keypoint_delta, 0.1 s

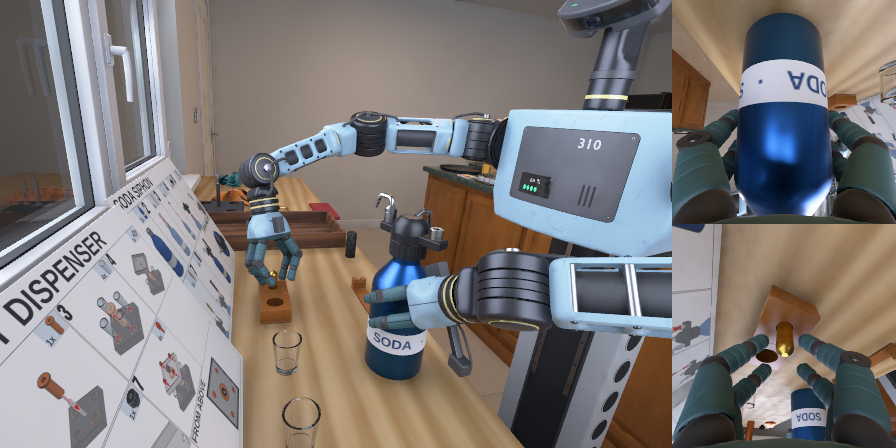R -102 330 644, 22 94 -26, 76 0 65, 30, tips 19 -23 131, 19 23 131, -19 22 131, -19 -22 131. L 124 283 477, -30 57 77, -93 -1 -36, 84, tips 19 49 132, 19 -51 132, -19 -51 132, -19 51 132. Base. Camera 1253, 2 31 95, 100 -7 0

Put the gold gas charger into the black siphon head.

R500502500t500500500i500500500m500500500r500500500 L499503501515501505487499494t500451491i499564479m501571475r500436479 B500500500
